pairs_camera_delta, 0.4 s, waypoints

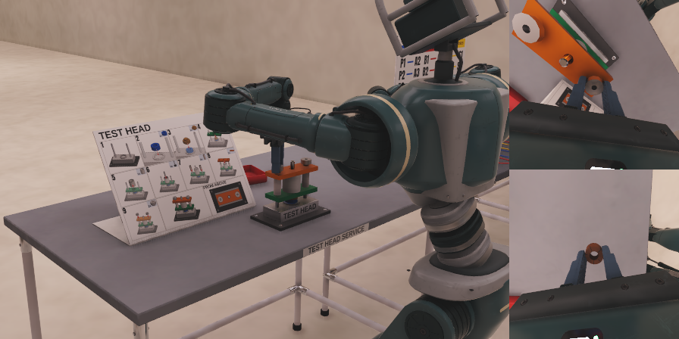R 363 -13 1847, 0 95 30, 67 23 -71, 28. L 61 -8 1617, 0 96 30, -28 28 -92, 28. Base. Camera 628, 0 -95 -30

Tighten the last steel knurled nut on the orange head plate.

R: position x=+0 y=+0 z=+0 rotation rx=-0.1 ry=+0.0 rz=+0.0 grip=-28 | L: position x=+1 y=+0 z=+0 rotation rx=-0.2 ry=+53.0 rz=+16.5 grip=-28 | base forward=+0 left=+0 turn_left=+0.0
